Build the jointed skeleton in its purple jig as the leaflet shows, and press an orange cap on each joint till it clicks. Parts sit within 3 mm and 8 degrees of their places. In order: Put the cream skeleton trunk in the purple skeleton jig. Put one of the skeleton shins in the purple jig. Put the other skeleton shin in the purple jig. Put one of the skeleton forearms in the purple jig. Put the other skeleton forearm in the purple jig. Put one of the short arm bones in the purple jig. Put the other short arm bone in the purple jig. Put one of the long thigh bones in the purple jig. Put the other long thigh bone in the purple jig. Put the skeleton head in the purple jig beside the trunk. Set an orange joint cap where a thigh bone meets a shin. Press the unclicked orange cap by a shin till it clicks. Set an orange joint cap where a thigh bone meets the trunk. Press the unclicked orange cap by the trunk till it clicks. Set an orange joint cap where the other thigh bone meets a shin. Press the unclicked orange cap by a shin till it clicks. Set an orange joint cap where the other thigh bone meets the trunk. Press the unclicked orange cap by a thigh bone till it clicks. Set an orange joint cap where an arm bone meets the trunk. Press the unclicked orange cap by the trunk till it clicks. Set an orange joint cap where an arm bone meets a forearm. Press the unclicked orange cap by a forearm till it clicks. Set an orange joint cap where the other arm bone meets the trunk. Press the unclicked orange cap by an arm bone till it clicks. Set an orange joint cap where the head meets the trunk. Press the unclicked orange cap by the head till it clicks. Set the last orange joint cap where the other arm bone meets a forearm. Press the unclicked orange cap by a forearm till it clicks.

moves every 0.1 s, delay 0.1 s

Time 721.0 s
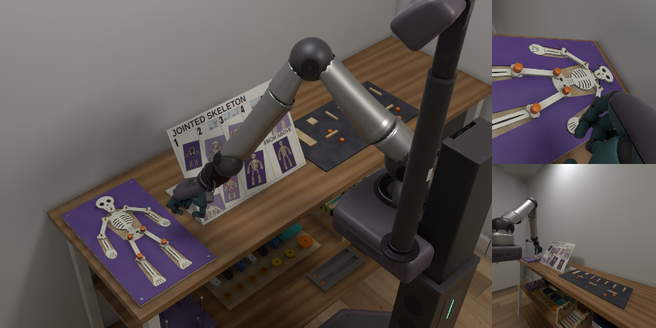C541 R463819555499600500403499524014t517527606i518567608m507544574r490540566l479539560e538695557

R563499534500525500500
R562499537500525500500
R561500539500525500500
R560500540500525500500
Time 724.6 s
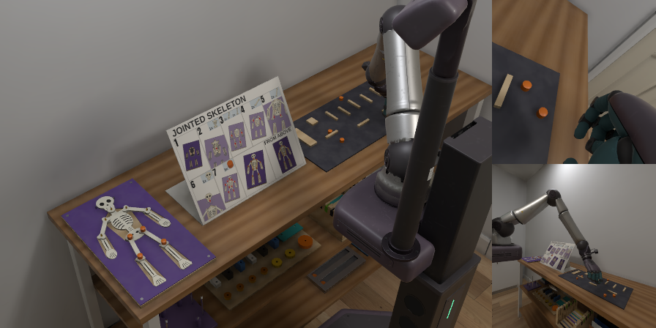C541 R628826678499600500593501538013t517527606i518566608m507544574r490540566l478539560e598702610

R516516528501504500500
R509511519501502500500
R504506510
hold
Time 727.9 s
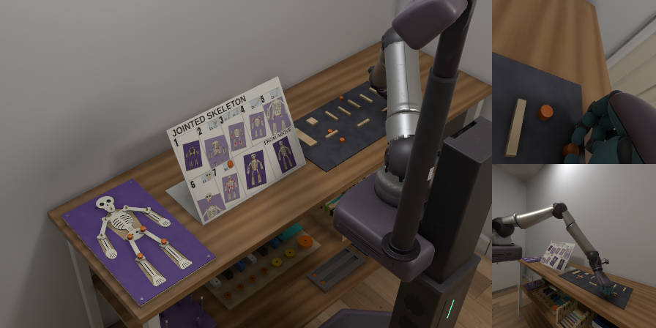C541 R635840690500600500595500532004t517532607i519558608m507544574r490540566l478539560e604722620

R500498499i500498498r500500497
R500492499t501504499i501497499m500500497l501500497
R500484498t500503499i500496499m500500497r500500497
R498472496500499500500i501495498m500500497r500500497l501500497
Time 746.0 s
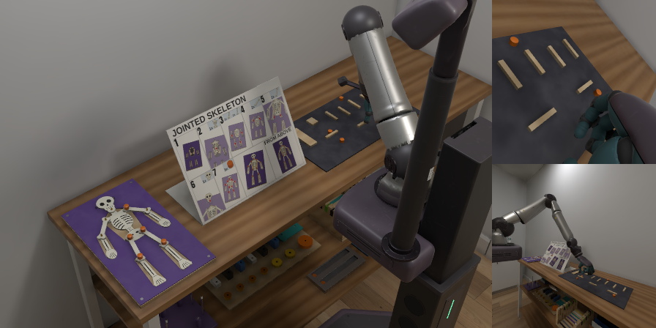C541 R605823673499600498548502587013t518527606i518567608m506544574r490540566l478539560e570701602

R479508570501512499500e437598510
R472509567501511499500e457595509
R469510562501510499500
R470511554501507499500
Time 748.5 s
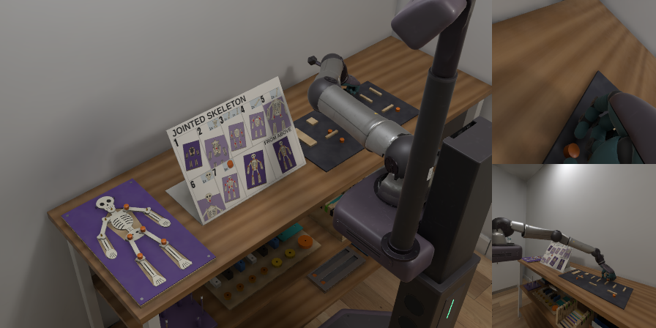C541 R588840721500600500566500575013t518527606i518567608m506544574r490540566l478539560e556760615

hold
hold
hold
R499499498
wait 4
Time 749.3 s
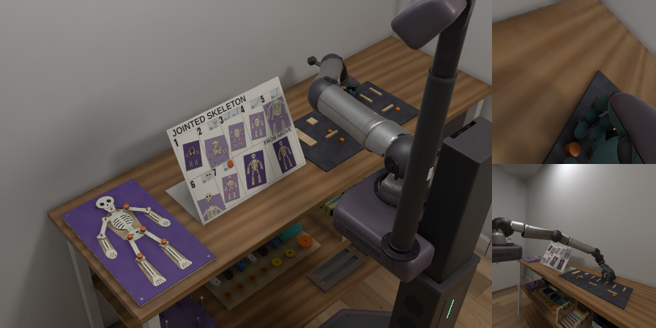C541 R588840721500600500566500575013t518527606i518567608m506544574r490540566l478539560e556760615

Rt500504500i500495500
hold
Rt500504500i500495500
Ri501495500
Rt500502500i501495500
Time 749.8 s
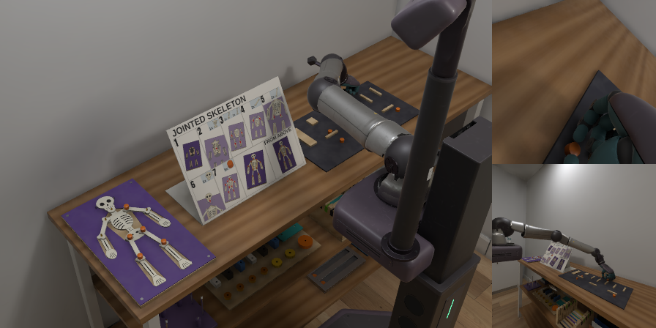C541 R588840721500600500566500575006t518531607i518561608m506544574r490540566l478539560e556760615

Rt500502500i501495500
Rt500501500i500499500
Rt500501499i500498499m500500499r500500499l501500499
Rt500503498i500497498m500500497r500500497l501500497
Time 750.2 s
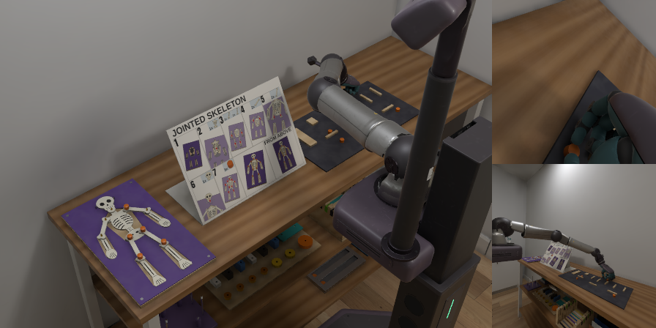C541 R588839721500600500566500575004t517532607i519558608m506544574r490540566l478539560e556760615

hold
R501496499t501504498i501495498m500500497r500500497
R501490499m500500497r500500497l500500498
R500480498m500500497l500500498
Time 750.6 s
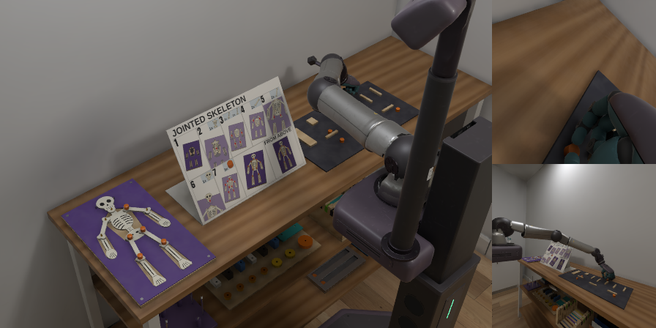C541 R588839721500600500566500575003t518533606i518558608m507544571r490540562l479539557e556760615

R499468495500499500500t500503499m500500497r500500497l500501498e490480495
R498459486500497500500t499501499i500496498m500500497r500501498l500501498e480469487
R495456471500495500500m500500499
R492462455500493500500r500501500
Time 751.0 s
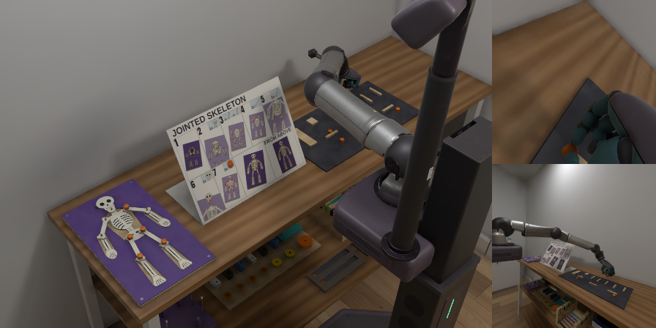C541 R588829719500600500565500576003t518533606i518558609m507544567r490540559l478540554e553754613

R489474440500492500500r500501501l500500501
R487486430500492500500
R486494425500491500500t500502499
R484498424499491500500r500500499l501500500
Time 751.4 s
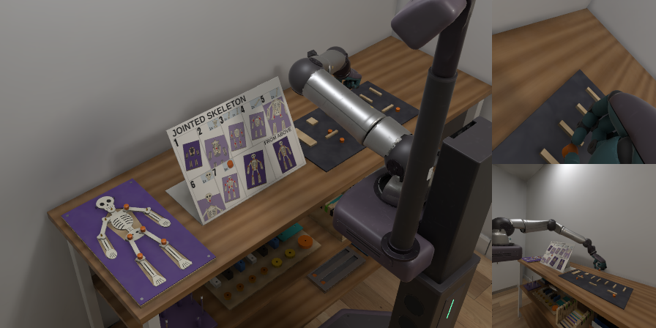C541 R584821700499600501558499582003t518533606i518558609m507544567r490541560l478540555e541737602

R483500424499491499500t500503499i501495497m500500499r500501499l501500499
R480500425499491499500t500501499i501496498
R478501426499491500500m499500500
R475500428499491500500m500500501r500500501
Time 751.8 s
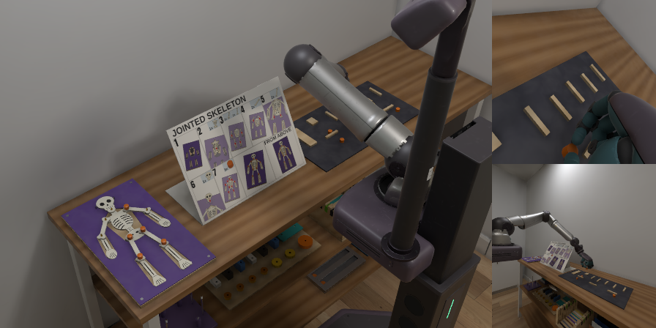C541 R578821676500600501549499587003t518533606i518558609m507544566r490542559l479540554e537718588

R473500429499491500500t499502499
R471500430500491500500t499501500l500500501
R468500431500491500500t499502499
R466500433499491500500t500501499
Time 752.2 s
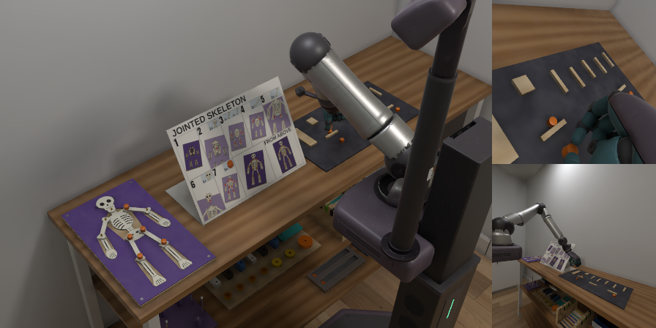C541 R569821654500600501540499592003t518533607i519558609m507544567r490542560l479540554e539703577

R463500434499491500500
R460500436499492500500
R458500438500492500500
R457500440500491500500
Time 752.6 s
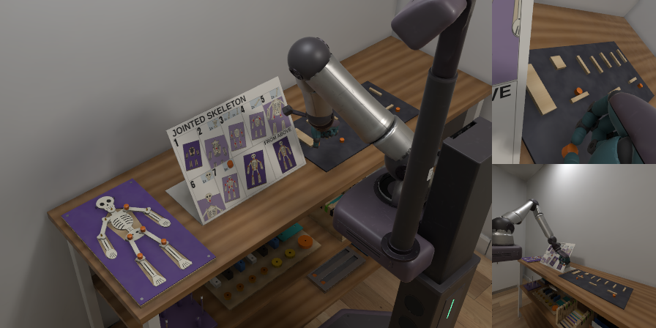C541 R556821633500600500531500595003t518533607i519558609m507544567r490542560l479540555e537697561

R456499442500491500500
R457499447500492500500e479536398
R461499454500494500500e485544400
R467499463500495500500e493542416
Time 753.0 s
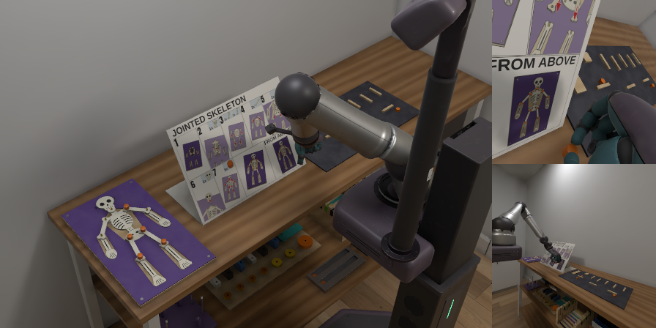C541 R542821614500600501522499597003t518533607i519558609m507544567r490542560l479540555e529703532

R475499473e499533438
R484499483e501523460
R492499491e501514478
hold
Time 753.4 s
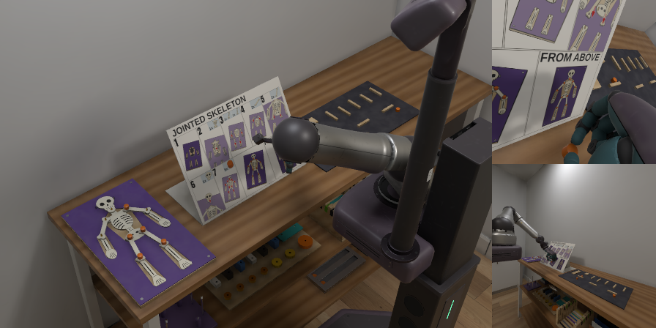C541 R534821606500600501519499598003t518533607i519558609m507544567r490542560l479540555e527715510

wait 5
R502500500
hold
hold
hold
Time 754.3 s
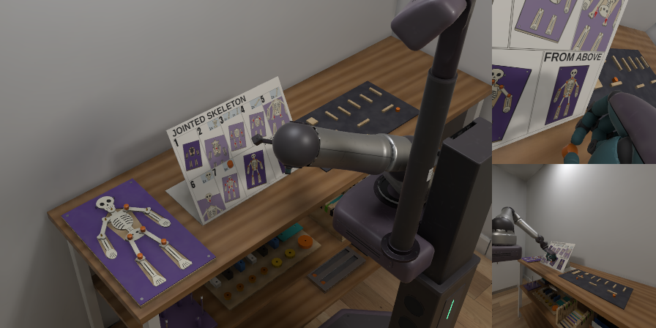C541 R534821605500600500519499598003t518533607i519558609m507544567r490542560l479540555e527716507

B500504500
B501516500
B502531499
B503541499
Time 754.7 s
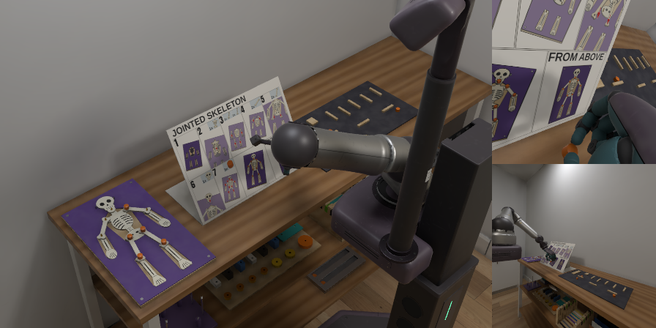C541 R531821603500600500519500598003t518533607i519558609m507544567r490542560l479540555e525716506

B503542499
R501500500 B502533499
B501517499
hold
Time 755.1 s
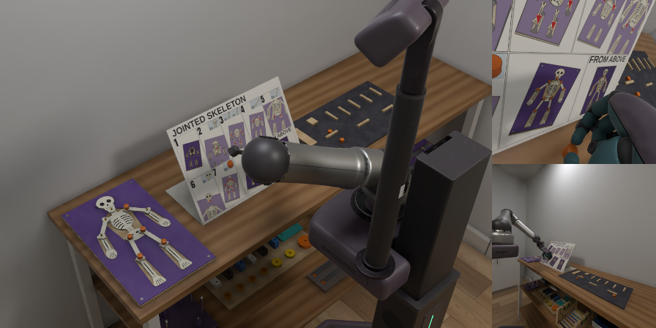C541 R517821593501600501519499598003t518533607i519558609m507544567r490542560l479540555e512716496

hold
hold
hold
hold
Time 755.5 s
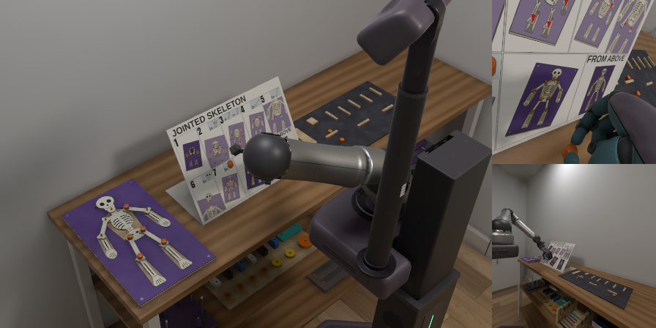C541 R519821594500600500520500598003t518533607i519558609m507544567r490542560l479540555e511715497

hold
hold
R498499495
R494499489500499500500
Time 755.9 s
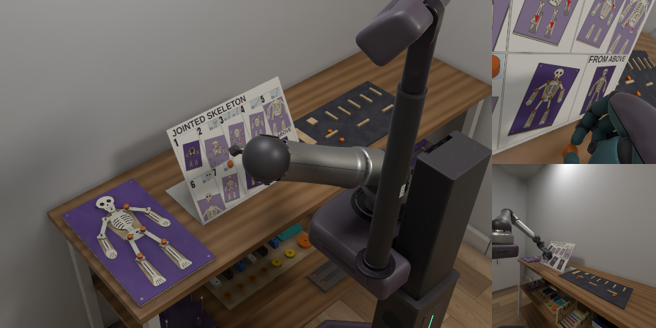C541 R518821594500600500519499598003t518533607i519558609m507544567r490542560l479540555e511716496

R486500480500496500500
R480500472500493500500
R473500464500488500500
R467499457500483500500
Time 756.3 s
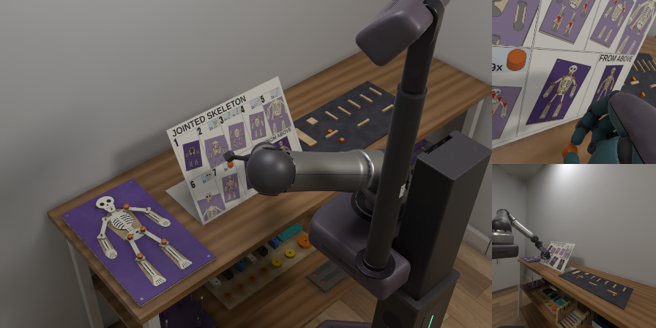C541 R513821587501600501515499599003t518533607i519558609m507544567r490542560l479540555e513718489

R461499452500479500500e529495463
R457499450500476501500e529493467
R453500451500475500500e526494473
R450500454499475501500e521493481
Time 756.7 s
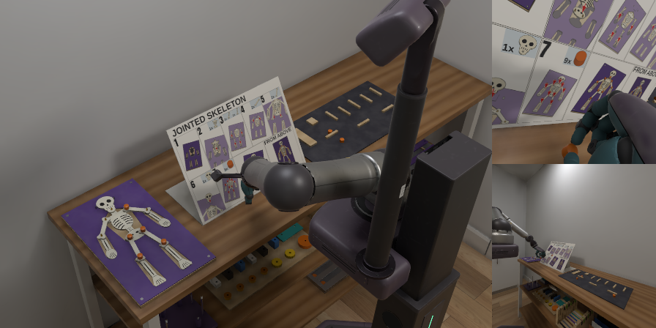C541 R501821572500600501492499600003t518533607i519558609m507544567r490542560l479540555e522717477

R447500457499475500500e515493489
R445500461499475500500
R442499465500475500500
R440499469500475501500
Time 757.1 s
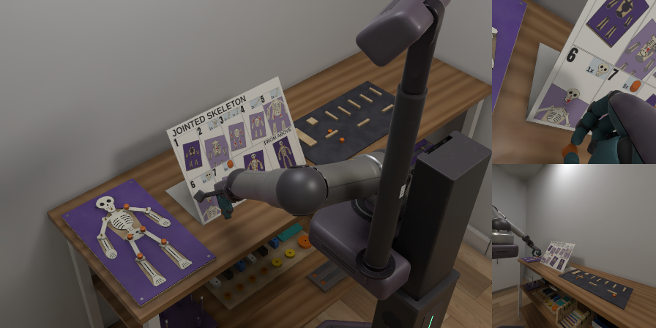C541 R483821558501600500465500594003t518533607i519558609m507544567r490542560l479540555e528715472

R437499474500475501500
R436500479499475501500
R434500485499476500500
R433499490499476500500t499502499i501495497
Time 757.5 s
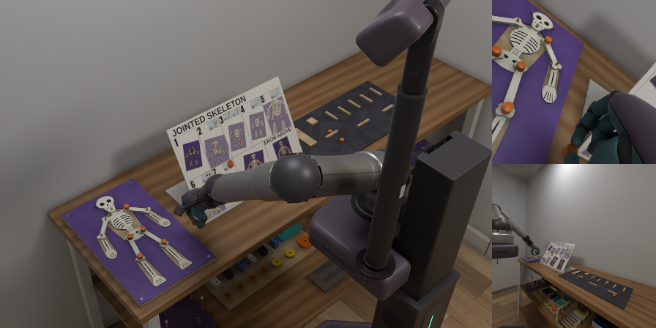C541 R463822550501600500440500580003t518533607i519558609m507544567r490542560l479540555e525712477

R432499495500475501500r500500499l500500499
R432499500500475501500t499503499m500500499r500500498
R432499503499475501500i501494496m500501498l500501498
R432498505499475501500r499501498e472509556
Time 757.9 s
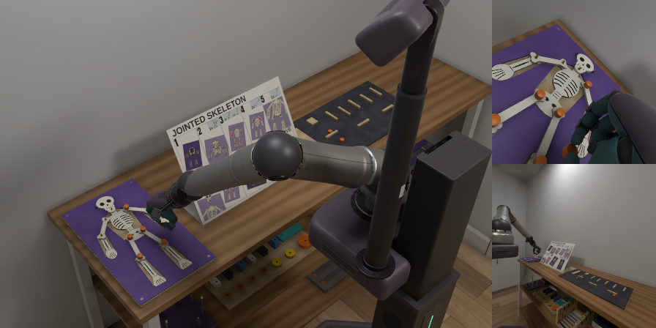C541 R441822548501600501421500561003t517533607i519558608m507544567r490542559l478540554e517710492

R433499506499475501500m500501498r499501498l500501498e473516555
R433499506500475501500m500500498e474523552
R435501506500476501500e474531550
R438504506499478501500e475539546
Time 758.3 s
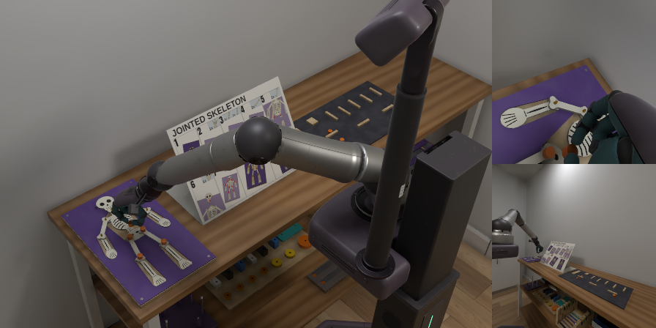C541 R418822549501600501407500536004t517533607i519558608m507545564r490543557l478542552e508714509

R447510506499482501500
R457516505499487501500
R473519503
R486519501
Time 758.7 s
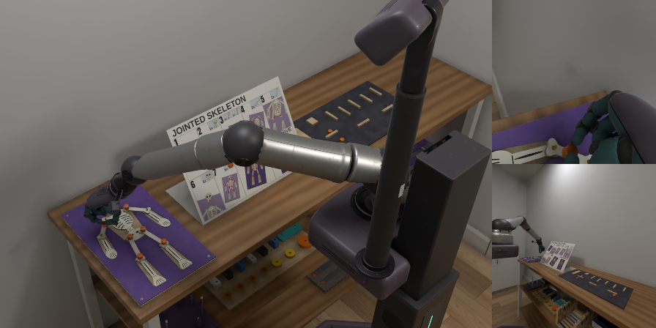C541 R401825551500600500402500518004t517533607i519558608m507545564r490543557l478542552e501727521

R496513500t500503498i501495497
Rt500501499i501496498m500500501r500500501l501499501
Rm500500502r500499502l501499502
Rm500499503
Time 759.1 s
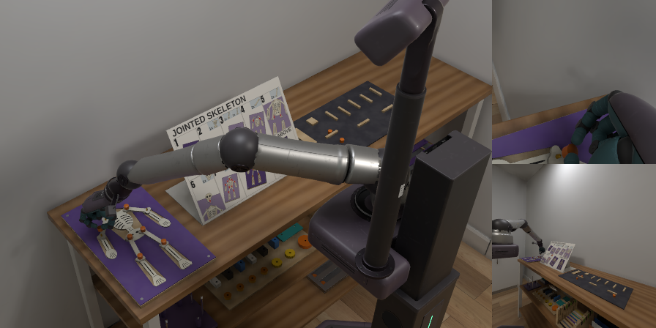C541 R398829551500600500401500516004t518533607i519558608m507545564r490543558l478541552e499733524

Rr500499502l500499502
hold
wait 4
R502499500501499501500
R502500500501499502500
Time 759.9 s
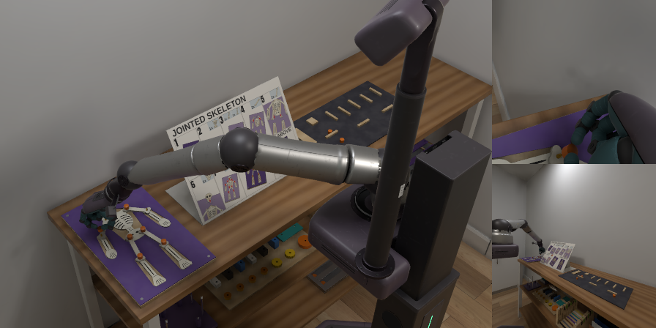C541 R398829551500600500401500516003t518533607i519558608m507544567r490541560l478540554e499734524

R502501500502500504500
R502503500503500506500
R502503500504500507500m500500501
R502504500504500507500
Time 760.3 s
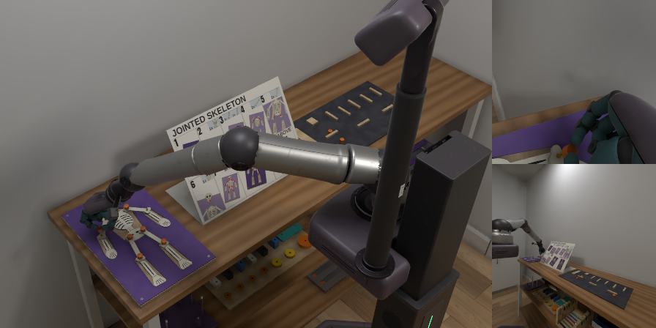C541 R398830552496600502401496516003t518533607i519558608m507544567r490541560l478540554e499732524

R502505500
R502508500
R502508500
R502507500
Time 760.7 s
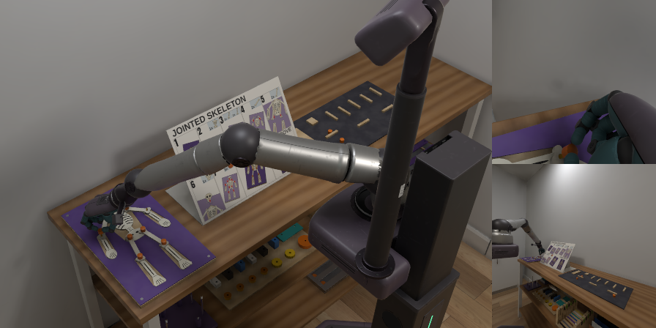C541 R398832552490599505402490516003t518533607i519558608m507544568r490541560l478540554e499731525

hold
hold
hold
hold
